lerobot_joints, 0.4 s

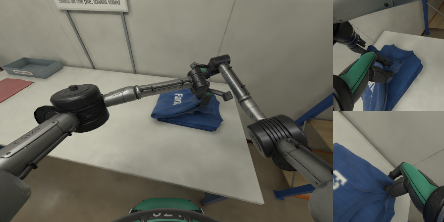R joints 59 15 -28 57 23 -63 14, 717 -203 929, 7 0 -100, 100 3 7, 3, tips 16 30 124, 25 49 125, 7 48 126, -10 43 56, -22 42 51. L joints 80 2 -86 74 51 -60 41, 521 -176 932, 0 0 -100, -80 61 0, 3, tips 17 -42 123, 22 -61 125, 9 -59 124, -10 -43 56, -22 -42 51. Torso joints 289. Base. Head 0 43. Camera 117 0 1343, 67 0 -74, 0 -100 0
{"right_j1.pos": 59.0, "right_j2.pos": 15.4, "right_j3.pos": -28.3, "right_j4.pos": 56.9, "right_j5.pos": 23.3, "right_j6.pos": -63.4, "right_j7.pos": 13.7, "right_grip.pos": 3, "right_thumb_x.pos": 15.9, "right_thumb_y.pos": 30.4, "right_thumb_z.pos": 124.4, "right_index_x.pos": 24.5, "right_index_y.pos": 49.1, "right_index_z.pos": 125.4, "right_middle_x.pos": 6.8, "right_middle_y.pos": 48.3, "right_middle_z.pos": 126.1, "right_ring_x.pos": -10.3, "right_ring_y.pos": 43.2, "right_ring_z.pos": 56.0, "right_little_x.pos": -22.0, "right_little_y.pos": 41.7, "right_little_z.pos": 51.0, "left_j1.pos": 79.7, "left_j2.pos": 2.1, "left_j3.pos": -85.6, "left_j4.pos": 74.3, "left_j5.pos": 51.3, "left_j6.pos": -59.8, "left_j7.pos": 41.0, "left_grip.pos": 3, "left_thumb_x.pos": 16.9, "left_thumb_y.pos": -42.3, "left_thumb_z.pos": 123.1, "left_index_x.pos": 21.9, "left_index_y.pos": -60.6, "left_index_z.pos": 124.9, "left_middle_x.pos": 9.1, "left_middle_y.pos": -59.2, "left_middle_z.pos": 123.6, "left_ring_x.pos": -10.1, "left_ring_y.pos": -42.6, "left_ring_z.pos": 56.1, "left_little_x.pos": -21.8, "left_little_y.pos": -41.9, "left_little_z.pos": 51.1, "t1.pos": 288.9, "forward.pos": 0.0, "left.pos": 0.0, "turn_left.pos": 0.0, "pan.pos": 0.1, "tilt.pos": 43.1}

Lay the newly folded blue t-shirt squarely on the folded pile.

{"right_j1.pos": 56.7, "right_j2.pos": 17.7, "right_j3.pos": -27.0, "right_j4.pos": 56.3, "right_j5.pos": 25.1, "right_j6.pos": -60.4, "right_j7.pos": 10.8, "right_grip.pos": 0, "right_thumb_x.pos": 20.8, "right_thumb_y.pos": 76.5, "right_thumb_z.pos": 100.2, "right_index_x.pos": 16.4, "right_index_y.pos": 26.6, "right_index_z.pos": 113.2, "right_middle_x.pos": 2.7, "right_middle_y.pos": 26.9, "right_middle_z.pos": 110.8, "right_ring_x.pos": -10.7, "right_ring_y.pos": 42.8, "right_ring_z.pos": 55.5, "right_little_x.pos": -21.3, "right_little_y.pos": 40.9, "right_little_z.pos": 51.7, "left_j1.pos": 77.7, "left_j2.pos": -3.6, "left_j3.pos": -86.6, "left_j4.pos": 67.4, "left_j5.pos": 50.2, "left_j6.pos": -57.0, "left_j7.pos": 39.4, "left_grip.pos": 0, "left_thumb_x.pos": 22.1, "left_thumb_y.pos": -81.7, "left_thumb_z.pos": 99.4, "left_index_x.pos": 20.1, "left_index_y.pos": -39.2, "left_index_z.pos": 115.9, "left_middle_x.pos": 5.0, "left_middle_y.pos": -41.7, "left_middle_z.pos": 115.1, "left_ring_x.pos": -10.5, "left_ring_y.pos": -42.2, "left_ring_z.pos": 56.3, "left_little_x.pos": -21.5, "left_little_y.pos": -41.9, "left_little_z.pos": 51.1, "t1.pos": 288.9, "forward.pos": 0.0, "left.pos": 0.0, "turn_left.pos": 0.0, "pan.pos": -0.1, "tilt.pos": 43.0}
